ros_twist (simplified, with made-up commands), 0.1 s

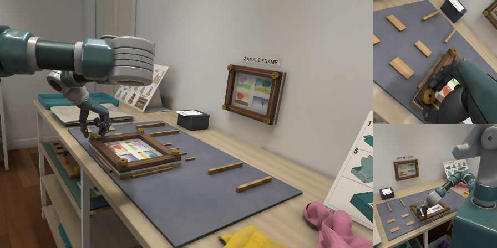R 433 -158 869, 0 -1 -100, 96 -28 1, 38, tips 15 20 124, 24 73 125, 6 73 125, -10 40 66, -21 39 59. Base. Camera -231 -837 1188, 86 43 -27, 47 -88 10

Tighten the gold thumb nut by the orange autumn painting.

twist: {linear: {x: 0.002, y: 0.007, z: 0.055}, angular: {x: -0.01, y: 0.00, z: 0.55}}
gripper: {position: 0.038}
thumb: {thumb_x: 0.000, thumb_y: 0.000, thumb_z: 0.000}
index: {index_x: 0.000, index_y: 0.000, index_z: 0.000}
middle: {middle_x: 0.000, middle_y: 0.000, middle_z: 0.000}
ring: {ring_x: 0.000, ring_y: 0.000, ring_z: 0.000}
little: {little_x: 0.000, little_y: 0.000, little_z: 0.000}
cmd_vel: {linear: {x: 0.000, y: 0.000}, angular: {z: 0.00}}
